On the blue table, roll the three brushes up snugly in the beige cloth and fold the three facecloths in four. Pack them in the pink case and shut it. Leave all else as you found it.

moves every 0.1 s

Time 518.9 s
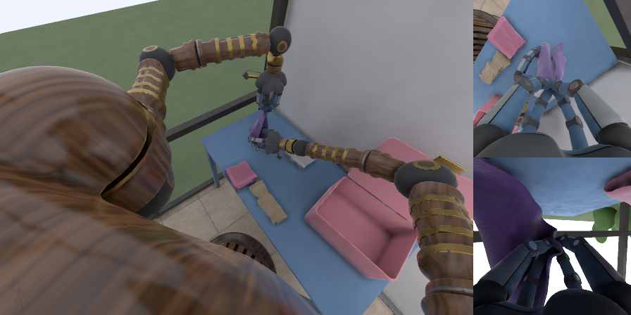C559 R524690400426542552435436459002t500491681i514504680m502513682r486499680e618596291 L536638410500600500443500582003t500509679i514499679m498487679r487502678e435573384 E535558

hold
hold
hold
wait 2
Re498510497
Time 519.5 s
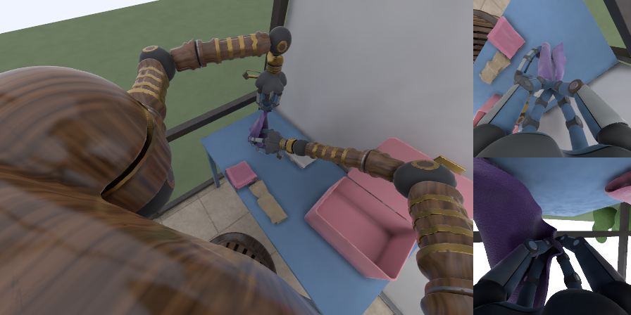C559 R524690400426542552435436459002t500491681i514504680m502513682r486499680e618596291 L536638410500600500443500582003t500509679i514499679m498487679r487502678e435573384 E535558

Re499516494
Re498516494
R501497499e498514494
Re497515494
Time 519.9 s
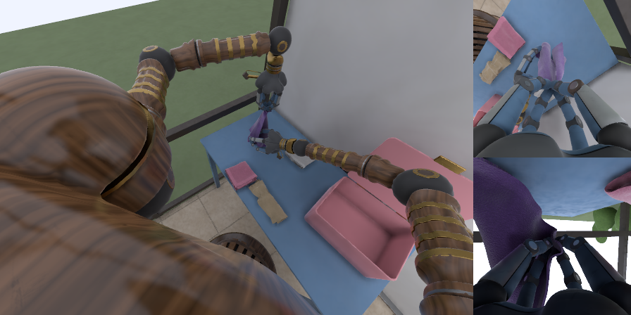C558 R524690400426542552435436460002t500491681i514504680m502513682r486499680e619601288 L536638410500600500443500582003t500509679i514499679m498487679r487502678e435573384 E535558

Re497515495
Re497515494
Re497515494
Re496515494
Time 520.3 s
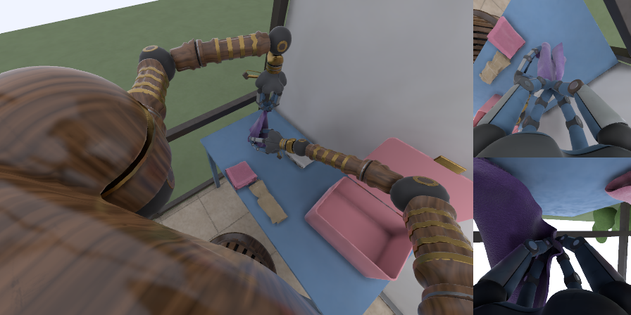C559 R524690400426542552435436460002t500491681i514504680m502513682r486499680e620605284 L536638410500600500443500582003t500509679i514499679m498487679r487502678e435573384 E535558

Re495516494
Re495516494
Re495516494
Re494517493
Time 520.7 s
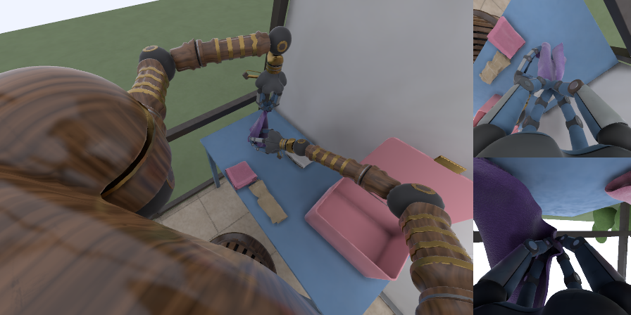C558 R524690400426542552435436459002t500491681i514504680m502513682r487499680e620611281 L536638410500600500443500582003t500509679i514499679m498487679r487502678e435573384 E535558

Re493518493
Re493518493
Re492519492
Re491519492
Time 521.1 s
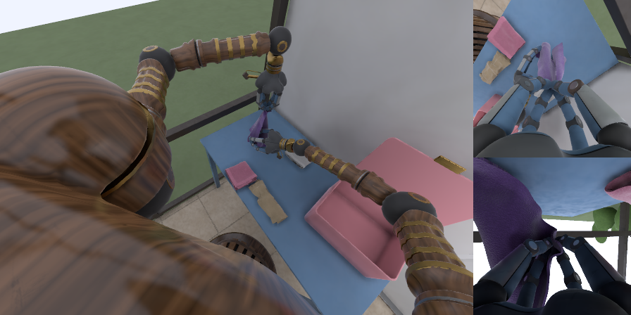C558 R524690400426542552435436460002t500491681i514504680m502513682r487499680e619617278 L536638410500600500443500582003t500509679i514499679m498487679r487502678e435573384 E535558

Re490520491
Re489521491
Re488522491
Re487522491
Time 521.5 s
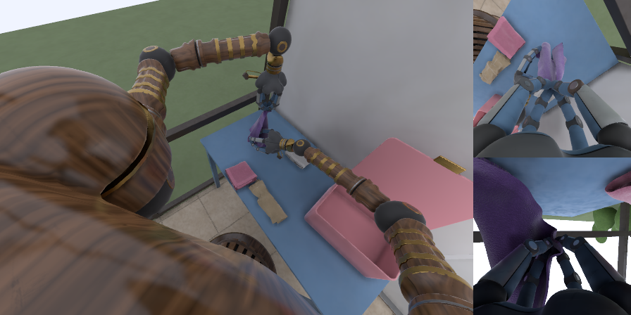C558 R524690400426542552435436460002t500491681i514504680m502513682r487499680e616624273 L536638410500600500443500582003t500509679i514499679m498487679r487502678e435573384 E535558

Re485523490
Re483523490
Re482523491
Re481522491
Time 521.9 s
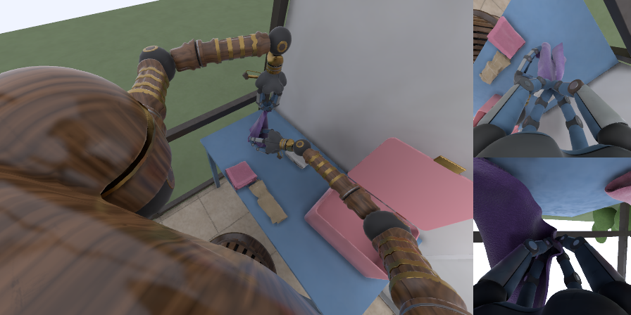C558 R524690400426542552435436460002t500491681i514504680m502513682r487499680e611633268 L536638410500600500443500582003t500509679i514499679m498487679r487502678e435573384 E535558

Re480521491
R503497494499501499500e487517490 L501498497500497500500
R508497489498501498500e499508490 L502499496500494500500
R512496486497502497500e510500491 L504499496500492500500
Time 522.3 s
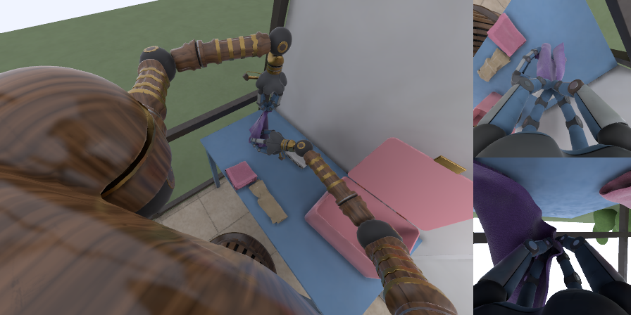C558 R527690398427545552433436462002t500491681i514504680m502513682r487499680e608639263 L537639409500600500438500578003t500509679i514499679m498487679r487502678e436574384 E535558

R513496483496502496500 L504499495500490500500
R514495482496502495500 L504499495500488500500
R515494481496501495500 L504499495500488500500
R515493480495501495500 L504500495500487500500e506501501
